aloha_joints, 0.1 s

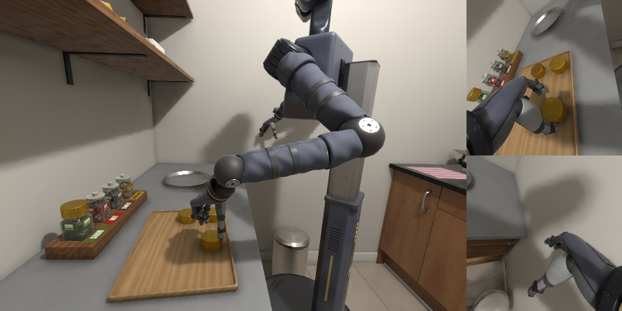R joints 102 85 -129 125 39 -44 63, 442 -360 221, 0 0 -100, 100 0 0, 96, tips 15 -12 123, 21 106 124, 4 106 125, -13 107 122, -28 104 102. L joints -52 12 51 107 81 -62 -71, 130 484 65, 0 0 -100, -97 25 0, 75, tips 15 -2 125, 24 -92 126, 6 -92 125, -10 -40 66, -21 -39 59. Torso joints 882. Base. Camera -249 866 395, 61 -76 -22, -78 -63 2
[-0.913, 0.203, 0.899, 1.867, 1.408, -1.076, -1.236, 0.79, 0.015, -0.002, 0.125, 0.024, -0.092, 0.126, 0.006, -0.092, 0.125, -0.010, -0.040, 0.066, -0.021, -0.039, 0.059, 1.787, 1.491, -2.256, 2.182, 0.685, -0.770, 1.100, 1.00, 0.015, -0.012, 0.123, 0.021, 0.106, 0.124, 0.004, 0.106, 0.125, -0.013, 0.107, 0.122, -0.028, 0.104, 0.102, 0.882, 0.000, 0.000, 0.000]

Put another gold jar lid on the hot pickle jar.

[-0.907, 0.206, 0.894, 1.856, 1.406, -1.073, -1.241, 0.78, 0.015, -0.002, 0.125, 0.024, -0.091, 0.126, 0.006, -0.092, 0.125, -0.010, -0.040, 0.065, -0.022, -0.039, 0.059, 1.787, 1.490, -2.256, 2.182, 0.684, -0.770, 1.101, 1.00, 0.015, -0.012, 0.123, 0.021, 0.106, 0.124, 0.004, 0.106, 0.125, -0.013, 0.107, 0.122, -0.028, 0.104, 0.102, 0.882, 0.000, 0.000, 0.000]
